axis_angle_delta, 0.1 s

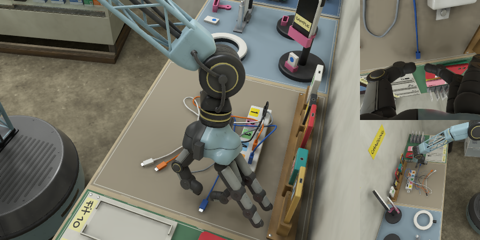R 933 -194 44, 5 -37 -93, 97 -18 13, 18, tips 0 -21 157, 30 124 158, 0 20 160, -30 125 157. Camera 1022 -598 721, -23 64 -73, 94 33 -1

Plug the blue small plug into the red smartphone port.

position: 0.0 -0.2 -0.6; rotation: -0.60 0.46 0.65 3.5; gripper: 1.8; thumb: 0.0 0.0 0.0; index: 0.0 0.2 -0.1; middle: 0.0 -0.1 0.0; ring: 0.0 -0.1 0.0
